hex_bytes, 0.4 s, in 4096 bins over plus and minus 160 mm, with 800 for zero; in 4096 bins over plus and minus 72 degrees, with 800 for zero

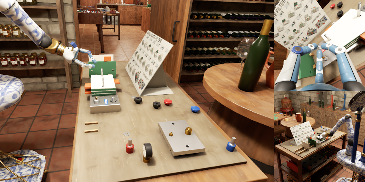R -216 330 943, 90 44 7, -38 84 -39, 13, tips 0 -14 146, 12 7 146, -12 8 146. Base. Camera 479, 2 45 89, 100 -4 0

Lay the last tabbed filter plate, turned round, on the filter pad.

62B57C8917146875FAE65800800800800800800800800800800800800
